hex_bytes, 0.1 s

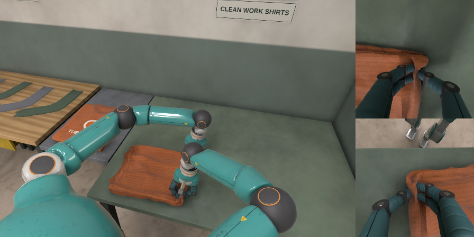R 15 760 528, -15 99 4, -95 -16 25, 4, tips 0 -12 145, 12 9 145, -12 10 146. L 60 760 711, -15 99 5, 97 15 -20, 4, tips 0 14 144, 12 -7 146, -12 -8 146. Base. Camera 787, 0 60 80, 100 0 0

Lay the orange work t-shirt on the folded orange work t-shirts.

80380D7C5800800800FFF8008008008008008008008008008017EF7CB800800800FFA800800800800800800800800800800800800
